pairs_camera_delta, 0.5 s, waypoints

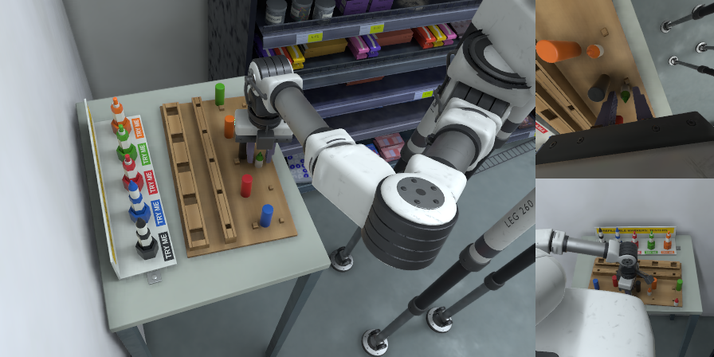R -18 -48 925, -10 57 82, 99 -1 13, 28. Base. Camera 776, 11 -56 -82

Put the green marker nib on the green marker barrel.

position x=-1 y=+5 z=+8 rotation rx=+0.1 ry=-0.1 rz=+0.1 grip=-20
